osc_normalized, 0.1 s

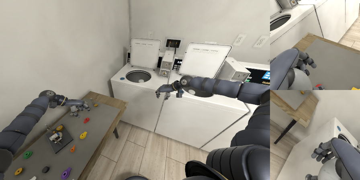R 518 -398 1014, 11 -7 -99, 73 68 3, 39, tips 15 19 125, 21 74 126, 4 74 125, -12 74 122, -28 76 110. L 605 177 975, -29 -11 -95, -32 95 -2, 29, tips 15 -17 124, 15 -78 125, 6 -44 74, -10 -40 66, -21 -39 60. Base. Camera 129 -30 1510, 71 -27 -65, -35 -94 0

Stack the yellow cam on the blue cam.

[0.000, 0.000, 0.000, 0.000, 0.000, 0.000, 0.18, 0.000, 0.000, 0.000, 0.000, 0.000, 0.000, 0.000, 0.000, 0.000, 0.000, 0.000, 0.000, 0.000, 0.000, 0.000, -0.060, 0.015, -0.032, 0.010, -0.020, -0.189, 0.39, 0.000, 0.000, 0.000, 0.000, 0.000, 0.000, 0.000, 0.000, 0.000, 0.000, 0.000, 0.000, 0.000, 0.000, 0.000, 0.000, 0.000, 0.000]
